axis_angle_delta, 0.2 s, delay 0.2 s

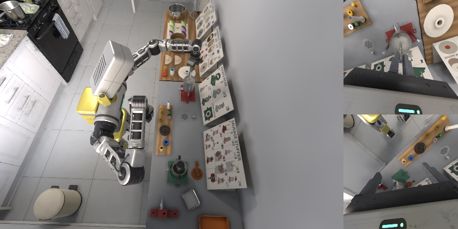R 260 -119 380, 0 0 -100, 50 87 1, 110. L 542 382 300, 0 0 -100, 53 85 0, 11. Base. Camera 396 -484 1161, 1 48 -88, 100 4 3

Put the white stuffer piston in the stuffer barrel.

right position: 0.0 0.0 0.0
left position: 0.0 0.0 -0.9; gripper: 0.0
base: 0.0 0.0 0.0
